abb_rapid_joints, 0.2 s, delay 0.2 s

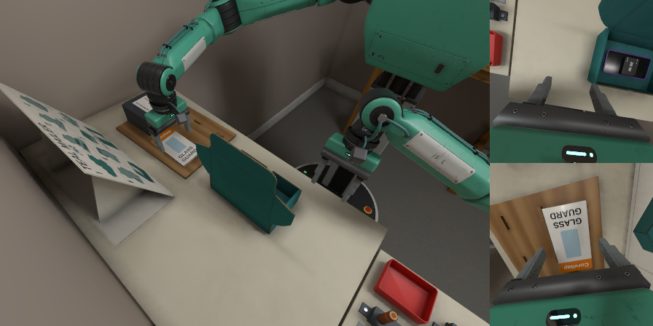R joints 57 52 -62 75 72 -90 -71, 641 -453 70, -7 0 -100, 100 0 -7, 97. L joints 53 17 -65 109 41 -105 72, 543 11 138, 31 -1 -95, 0 -100 0, 70. Torso joints 763. Base. Camera 956 38 626, -53 -36 -77, -63 78 6
T_ROB_R: MoveAbsJ [57.3,51.7,-61.6,74.9,71.9,-90.0,-70.9], vmax, fine, tool0;
T_ROB_R: g_MoveTo 97.2;
T_ROB_L: MoveAbsJ [53.3,17.5,-65.3,109.0,40.7,-105.4,72.3], vmax, fine, tool0;
T_ROB_L: g_MoveTo 70.1;
Set_torso [763.5];
Set_base [0.0,0.0,0.0];

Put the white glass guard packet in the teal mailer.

T_ROB_R: MoveAbsJ [54.3,50.5,-62.1,72.7,70.5,-86.1,-71.7], vmax, fine, tool0;
Set_base [-0.1,0.1,0.0];
